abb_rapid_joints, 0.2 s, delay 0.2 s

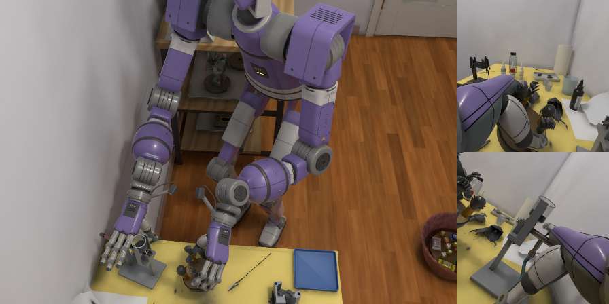R joints 55 11 -33 82 -1 -33 27, 650 -26 723, 46 17 -87, 84 23 49, 96, tips 47 -31 111, 27 148 90, 4 153 102, -18 145 97. L joints 42 12 -20 101 -23 -55 90, 615 150 755, 61 -33 -72, -64 -74 -20, 61, tips 16 -9 123, 21 -85 125, 4 -86 125, -13 -96 121. Torso joints 347. Base. Camera 1001 507 1827, -54 -35 -76, -54 84 0
T_ROB_R: MoveAbsJ [55.2,10.9,-33.0,82.5,-1.3,-33.1,26.8], vmax, fine, tool0;
T_ROB_R: g_MoveTo 96.0;
T_ROB_R: Set_thumb [46.7,-31.0,110.9];
T_ROB_R: Set_index [26.7,148.3,90.4];
T_ROB_R: Set_middle [4.1,153.2,102.0];
T_ROB_R: Set_ring [-17.6,144.7,97.4];
T_ROB_L: MoveAbsJ [41.9,12.4,-20.3,101.4,-22.7,-54.9,90.0], vmax, fine, tool0;
T_ROB_L: g_MoveTo 61.3;
T_ROB_L: Set_thumb [15.6,-9.0,123.5];
T_ROB_L: Set_index [20.8,-84.9,124.9];
T_ROB_L: Set_middle [3.9,-85.6,125.0];
T_ROB_L: Set_ring [-13.1,-96.4,121.4];
Set_torso [347.1];
Set_base [0.0,0.0,0.0];

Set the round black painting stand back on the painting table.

T_ROB_R: MoveAbsJ [55.2,10.3,-33.5,79.8,-1.8,-32.9,26.5], vmax, fine, tool0;
T_ROB_R: Set_thumb [46.9,-31.3,110.7];
T_ROB_R: Set_index [26.7,143.2,97.3];
T_ROB_R: Set_middle [4.1,153.2,101.9];
T_ROB_R: Set_ring [-17.7,144.2,98.0];
T_ROB_L: MoveAbsJ [41.8,12.2,-21.0,99.5,-24.4,-53.4,95.4], vmax, fine, tool0;
T_ROB_L: g_MoveTo 46.3;
T_ROB_L: Set_thumb [18.3,-46.0,116.4];
T_ROB_L: Set_index [21.1,-64.5,123.4];
T_ROB_L: Set_middle [3.1,-74.9,122.9];
T_ROB_L: Set_ring [-11.4,-88.7,121.7];
Set_base [0.1,0.1,0.0];
